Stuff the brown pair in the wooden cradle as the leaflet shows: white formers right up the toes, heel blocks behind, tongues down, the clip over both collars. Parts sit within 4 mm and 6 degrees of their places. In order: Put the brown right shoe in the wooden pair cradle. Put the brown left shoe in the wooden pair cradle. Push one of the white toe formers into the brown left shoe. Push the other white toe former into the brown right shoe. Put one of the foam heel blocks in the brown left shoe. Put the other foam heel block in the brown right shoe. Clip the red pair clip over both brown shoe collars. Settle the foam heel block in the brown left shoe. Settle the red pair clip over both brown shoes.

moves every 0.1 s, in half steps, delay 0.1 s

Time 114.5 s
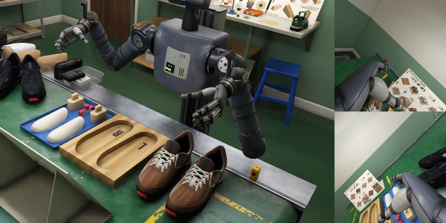C531 R410633596532525409405514471096t515488623i521606624m504606625r487607622l472604602e444688681 L526626470406524475474498596096t515512623i521394624m504394625r487393622l472396602e597688511

hold
B495500500
B482500500
B469500500
B463500500
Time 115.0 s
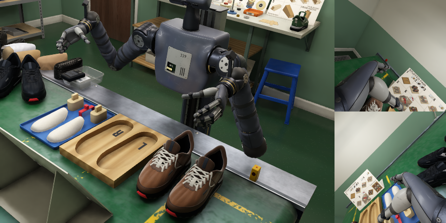C531 R414634601532525409405514471096t515488623i521606624m504606625r487607622l472604602e448688687 L530626475406524475474498596096t515512623i521394624m504394625r487393622l472396602e601688517

B469500500
B484500500
hold
hold
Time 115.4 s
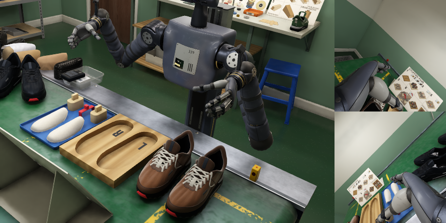C531 R419633609532525409405513471096t515488623i521606624m504606625r487607622l472604602e453688693 L536626482406524475474498596096t515512623i521394624m504394625r487393622l472396602e606688524

hold
hold
hold
hold
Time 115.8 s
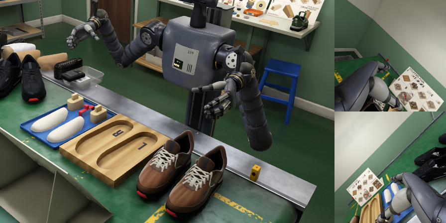C531 R419633609532525409405513471096t515488623i521606624m504606625r487607622l472604602e453688693 L536626482406523475474498596096t515512623i521394624m504394625r487393622l472396602e606688523

hold
hold
hold
hold
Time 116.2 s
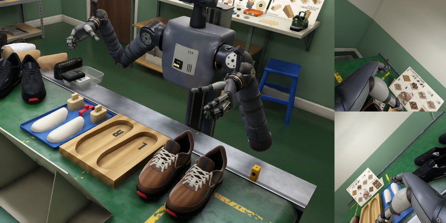C531 R419633608532525409405514471096t515488623i521606624m504606625r487607622l472604602e453688693 L536626482406524475474498596096t515512623i521394624m504394625r487393622l472396602e606688523

Ri498500500m500488501r500494501l500499500
Ri496500500m500457488r500467498l502482507
Ri495500500m502441464r502438474l505451500
Rm502456454r502444453l507437475
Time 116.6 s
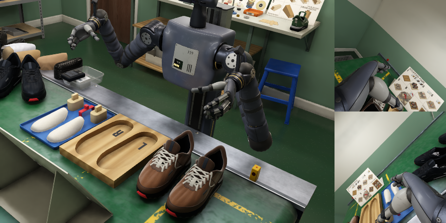C531 R419633608532525409405514471082t515488623i517606624m504564613r487571618l474583609e453688693 L535626482406524475474498596096t515512623i521394624m504394625r487393622l472396602e606688523

Ri498500500m502480465r503469452l505456455
Rl503483458
Rm500498493l500499479
Rm500499495l501500496
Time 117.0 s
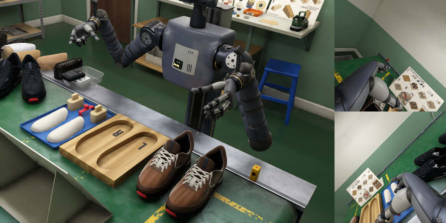C531 R419633608532525409405514471072t515488623i516605624m506544578r490540571l478538562e453688693 L535626482406524475474498596096t515512623i521394624m504394625r487393622l472396602e606688523

Rr500500498l501500498
R501500497501498502500
R502500492500496504500r501500498l500501498
R505502484501492506500r500500498e490502490
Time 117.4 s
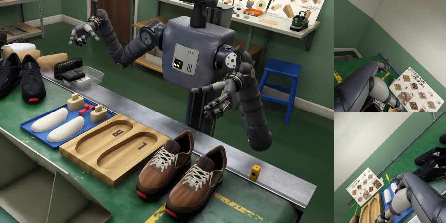C531 R419633608533526409406512469072t515488623i516605624m506543574r490540569l479539560e453687693 L535626482406524475474498596096t515512623i521394624m504394625r487393622l472396602e606688523

R507502476501488511500r500500498e485502485
R509502470503484514500e481500483
R510504465502482517500e480498479
R512504459503478521500e478498476
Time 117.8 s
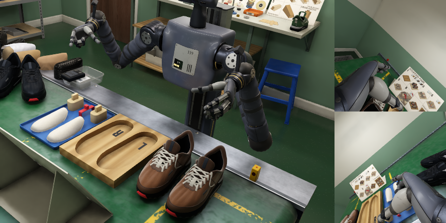C531 R421634601540531414409504459072t515488623i516605624m506543574r490540567l479539560e449687689 L535626482406524475474498596096t515512623i521394624m504394625r487393622l472396602e606688523

R516506455502476524500e474496473
R520506448504474528500e470496471
R522508445503472530500e467492468
R526508443502468533500r500501499e466490466
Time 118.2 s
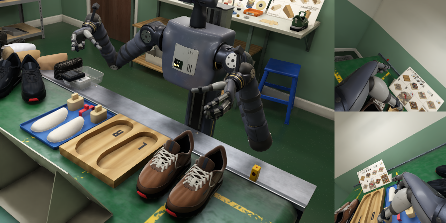C531 R426636591549542424420487441072t515488623i516605624m506543574r490540567l479539560e442686683 L535626482406524475474498596096t515512623i521394624m504394625r487393622l472396602e606688523

R529512441502466538500e466488464
R530512438501468540500e466484464
R533516439501466543500e465480465
R533518439502466545500e464478463
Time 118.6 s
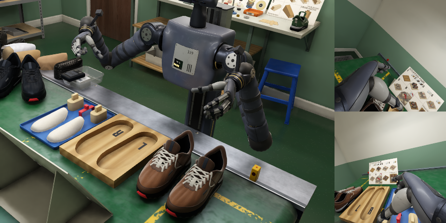C531 R433640578552559438445468423072t515488623i516605624m506543574r490540566l479539560e435683675 L535626482406524475474498596096t515512623i521394624m504394625r487393622l472396602e606688523

R532522442500466546500e465474462
R531526444501466547500e466472466
R532530446499464548500e467470468
R527532449499466548500e469466469
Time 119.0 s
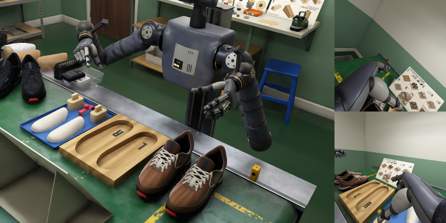C531 R439646566542577452481455413072t515488623i516605624m506543574r490540566l479539560e427676668 L535626482406524475474498596096t515512623i521394624m504394625r487393622l472396602e606688523

R522536454499466548500e471464472
R518540458499466548500e473462476
R514542463499468548500e475462479
R510544467499470548500e477462483
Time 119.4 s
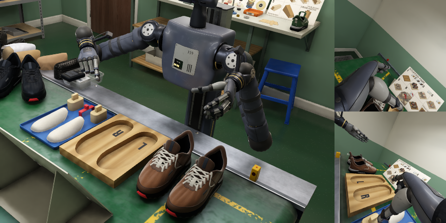C531 R442655557523589460520456413072t515488623i516605624m506543574r490540566l479539560e421668662 L535626482406524475474498596096t515512623i521394624m504394625r487393622l472396602e606688523

R503544471498470547500e479462486
R496544477499472544500e483462489
R490544482499474539500e485462494
R486542487501474538500e486466496
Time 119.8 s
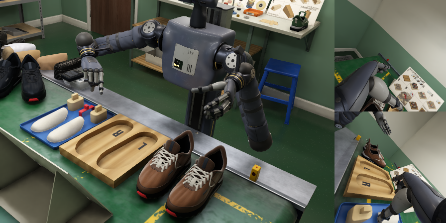C531 R441665552501593463551468421072t515488623i516605624m506543574r490540566l479539560e417660659 L535626482406524475474498596096t515512623i521394624m504394625r487393622l472396602e606688523

R484540491501476536500e487466493
R483538493501478531500e489466497
R479534495502482529500e492472498
R481530499501484527500e495476498
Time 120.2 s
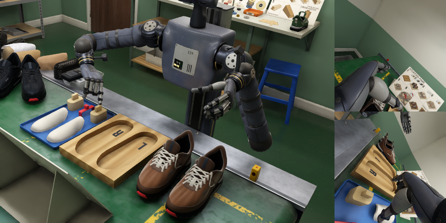C531 R436674550484592463570484430072t515488623i516605624m506543574r490540566l479539560e414653658 L535626482406524475474498596096t515512623i521394624m504394625r487393622l472396602e606688523

R482528501502484524500e495478498
R480524502502486520500e496480500
R483518502501490515500e496484502
R488514502502492512500e497488499
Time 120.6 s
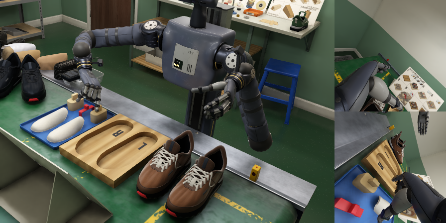C531 R432679550474589462578496438072t515488623i516605624m506543574r490540566l479539560e413649658 L535626482406524475474498596096t515512623i521394624m504394625r487393622l472396602e606688523

R492510502500494509500e498492501
R494506501500496504500e499496503
Re500498500
hold
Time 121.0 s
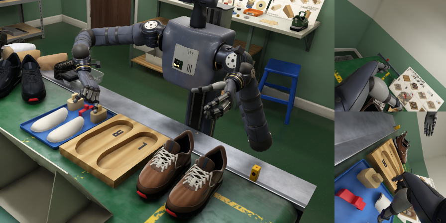C531 R430680550472588461580500440072t515488623i516605624m506543574r490540566l479539560e413648658 L535626482406524475474498596096t515512623i521394624m504394625r487393622l472396602e606688523

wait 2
L498500501
L493500504498504496500
L485502506494508489500
L477502508490514482500e498492488
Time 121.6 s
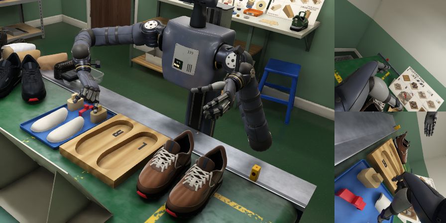C531 R430680550472588462580500440072t515488623i516605624m506543574r490540566l479539560e413648658 L534626482406525477476500597096t515512623i521394624m504394625r487393622l472396602e607687523

L468504513486520478500e494488485
L459508518483524473500e498482483
L454510520480528468500e500476479
L452512524476534465500e501472477
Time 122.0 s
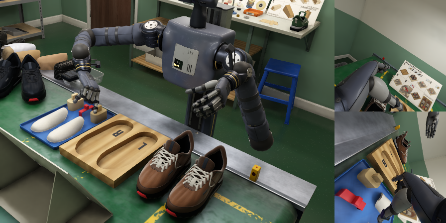C531 R430680550472588462580500440072t515488623i516605624m506543574r490540566l479539560e413647658 L527628486409540487492514599096t515512623i521394624m504394625r487393622l472396602e606684519

L451516527472538461500e502470474
L452522529468542458500e502466474
L455524529465546457500e504462475
L459528529463548457500
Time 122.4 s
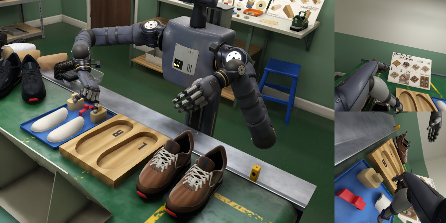C531 R430680550472588462580500440072t515488623i516605624m506543574r490540566l479539560e413648658 L517633492424565501528532591096t515512623i521394624m504394625r487393622l472396602e606676513

L465532528460550456500
L470536525460552456500e507452476
L478536521461554458500e510450476
L487538514460554460500e515450481
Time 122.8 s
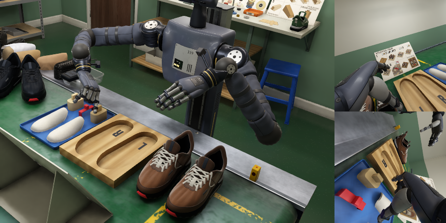C531 R430680550472588462580500440072t515488623i516605624m506543574r490540566l479539560e413648658 L510641498450587502570538561096t515512623i521394624m504394625r487393622l472396602e607666508

L493538508460554465500e515452485
L499536503464554467500e518452488
L505532497469554472500e519452489
L509530491470550475500e519454492
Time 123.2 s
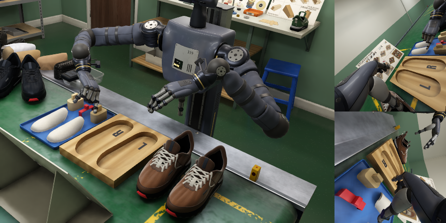C531 R430680550472588462580500440072t515488623i516605624m506543574r490540566l479539560e413648658 L510650499474596491595527517096t515512623i521394624m504394625r487393622l472396602e611655505

L513528486472548481500e519458497
L516526484475546484500e522460499
L517522481477542487500e523462501
L518518479479538491500e522464502
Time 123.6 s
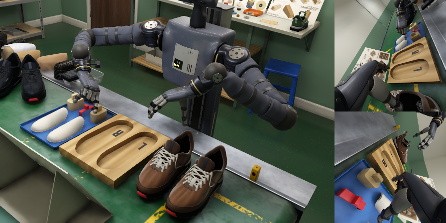C531 R430680550472588462580500440072t515488623i516605624m506543574r490540566l479539560e413648658 L513656496483596479597512478096t515512623i521394624m504394625r487393622l472396602e615647504

L519516476483534493500e521472505
L519514476485528497500e519474506
L518512479487526498500e519474506
L516510480488522500500e515482506
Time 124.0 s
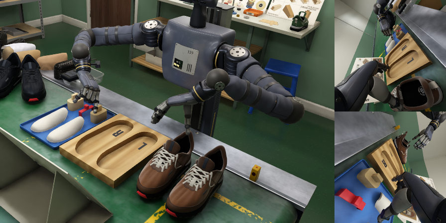C531 R430681550472588462580500440072t515488623i516605624m506543574r490540566l479539560e413648658 L517659490481594471589504454096t515512623i521394624m504394625r487393622l472396602e619641505

L513506482489518501500e515484506
L512506484491514500500e515486506
L511504487494510501500e509492504
L507502492496508500500e503492501
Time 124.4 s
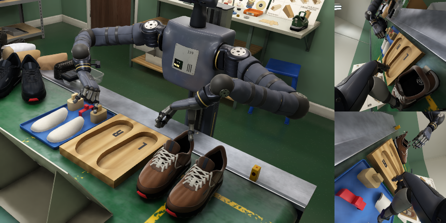C531 R430680550472588462580500440072t515488623i516605624m506543574r490540566l479539560e413647658 L520660486476591467582501443096t515512623i521394624m504394625r487393622l472396602e622638506

L504502495e503494501
L501500497500502500500
L500500500
hold
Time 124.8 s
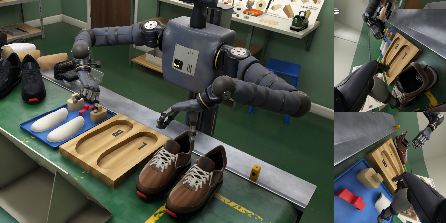C531 R430680550472588462580500440072t515488623i516605624m506543574r490540566l479539560e413648658 L520661485475591467580500441096t515512623i521394624m504394625r487393622l472396602e622637506

hold
L495524491
L488546482
L485556476
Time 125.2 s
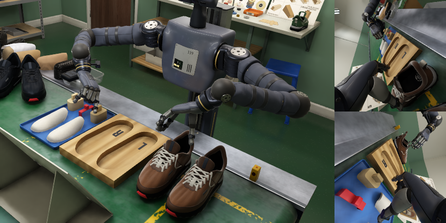C531 R430680551472588462580500440072t515488623i516605624m506543574r490540566l479539560e413648658 L519666483475591467580500441096t515512623i521394624m504394625r487393622l472396602e621639506

L486556478497500499500
L488550482
L488542486
L491538487
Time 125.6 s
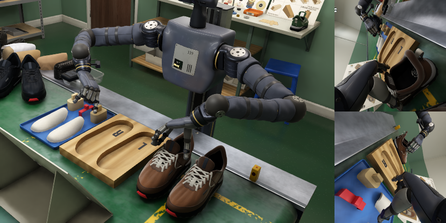C531 R430680550472588462580500440072t515488623i516605624m506543574r490540566l479539560e413648658 L516677479476591466580499441096t515512623i521394624m504394625r487393622l472396602e619642505

L492534489
L493520492
hold
hold
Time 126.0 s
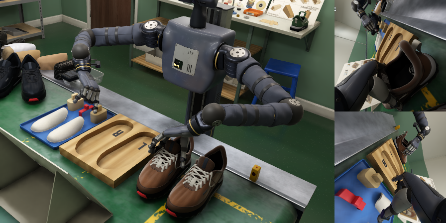C531 R430680550472588462580500440072t515488623i516605624m506543574r490540566l479539560e413648658 L515681477476591466580499441096t515512623i521394624m504394625r487393622l472396602e617644505

hold
R499500498t500508501i500492501 L502498499t500492501i500508501m500508500r500509500l500506503
R500500496499500503500t500512501i500489501 Lt500489501i500512501m500512500r500512500l500509505
Rt500512501i500488501 Lt500488501i500513501m500512500r500512500
Rt500512500i500488500 L501500502t500488500i500499500m500512500r500512500l501506503
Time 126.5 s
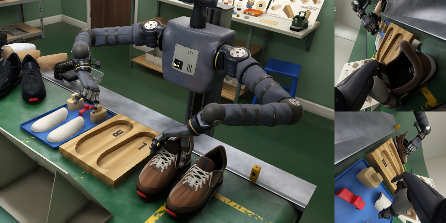C531 R430680550471587461580500440055t515499624i516594625m506543574r490540566l479539560e413648658 L515681477476591466580499441084t515502624i521404625m504404625r488404622l472403606e617644505

Rt500508501i500491501l500500499 Lt500498500i500502500m500500501r500505500l501504502
Rt500503500i500497500l501500500 L500498500t500487501i500508501m500502500
Rt500506500i500495500 L500498500t501476501i500515501m500506500
Rt500514499i500486499m500500498r500500498l500500498 L500496500t502467499i500518501m500510499
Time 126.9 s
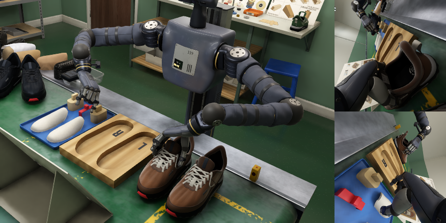C531 R430680550471587461580500440044t515506625i516586625m506543574r490540566l479539560e413648658 L515681477476591466580499441081t515500624i521404625m504404626r488410622l473407608e617644505

Rt500501500i500498500m500501500r500499500l499500500 L500474500i499518501
Ri500505500m500500501l500500501 L498448501t502468498i499519501m500511499r500501500l500501501
Rr500500501 L497434504501500502500
L491436509e489478492
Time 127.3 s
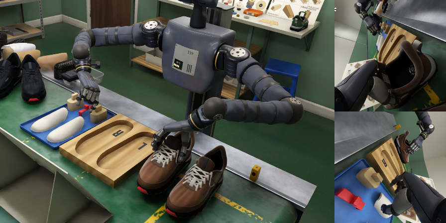C531 R430680550471587461580500440041t515508625i516585625m506543574r490540566l479539560e413648658 L515673478475591466580500440079t516499625i521404625m504405625r488410622l473409609e617642504

L470454523e474480487
L445472541
L427488554
L417494561
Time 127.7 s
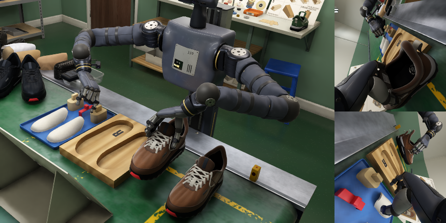C531 R430680550471587461580501440043t515507625i516586625m506543575r490540566l479539560e413648658 L505666485476591466580500441079t516499625i521404625m504405625r488410622l473410609e609640501

L415498565
L415498565
L415500565
L415500565498500501500e416496491
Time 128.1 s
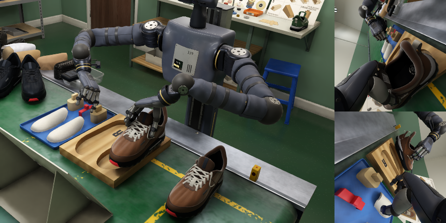C531 R430680550471587461580501440043t515507625i516586625m506543575r490540566l479539560e413648658 L486666499476591466580499441079t516499625i521404625m504405625r488410622l473410609e591641497

L416498564e417488495
L418498563
L424502557500500500500
L432504551
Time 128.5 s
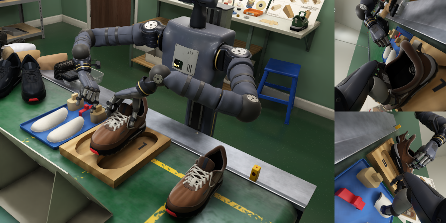C531 R430680550471587461580501440043t515507625i516586625m506543575r490540566l479539560e413648658 L468667512476591466581499441079t516499625i521404625m504405625r488410622l473410609e573639497

L444508544t500469498i500520501
L456510536
L477508520
hold
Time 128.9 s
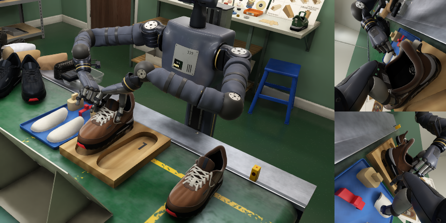C531 R430680550471587461580500440043t515507625i516586625m506543575r490540566l479539560e413648658 L458669520476591466581499441079t516499625i521404625m505405625r488410622l473410609e562640499

hold
L502496499
L500500500
L496512502501502497500
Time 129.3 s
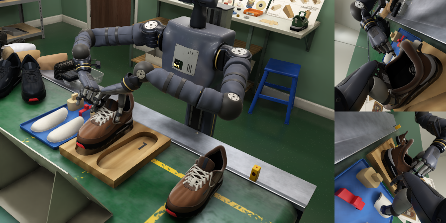C531 R430680550471587461580500440043t515507625i516586625m506543575r490540566l479539560e413648658 L458669520476591466581499441079t516499625i521404625m505405625r488410622l473410609e562640499

L496526505503504496500
L497528504
L501524502
L501522502
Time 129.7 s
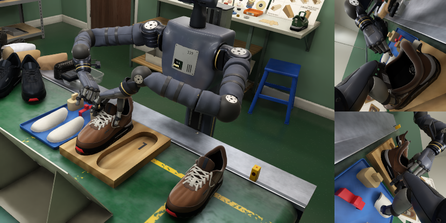C531 R430680550471587461580500440043t515507625i516586625m506543575r490540566l479539560e413648658 L457675520477592467579498439079t516499625i521404625m505405625r488410622l473410609e562643500

L501522502
L500512500
hold
L502502499
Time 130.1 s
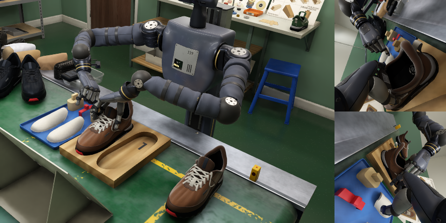C531 R430680550471587461580500440043t515507625i516586625m506543575r490540566l479539560e413648658 L457678520477591467579498439080t515499625i521404625m505404625r488410622l473410609e562645500

hold
Lt500477499i500515501m499508500
Lt500492500i500505500m500503500l500499500
Lt500501500i500499500m500499500r500499500
Lt500502500i500498500m500498500r500497500l500498499
Lt500503500i500497500m500497500r500496500l500497499
L500500500t500504500i500500501m500496500r500495500l500496498
L501494502t500510499i500493499m500491500r500489500l499488495
L506472511t500509499i500494499m500493500r500490500l499489495
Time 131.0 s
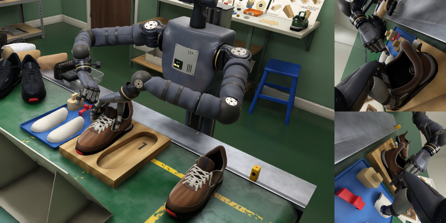C531 R430680550471587461580500440043t515507625i516586625m506543575r490540566l479539560e413648658 L458678520477592467579498439089t515504624i521400625m504399625r487405622l473407608e562645500

L512448518l499490495
L515436524r500494500e500458496
L517436523t500501500r500496500e498456496
L519440517
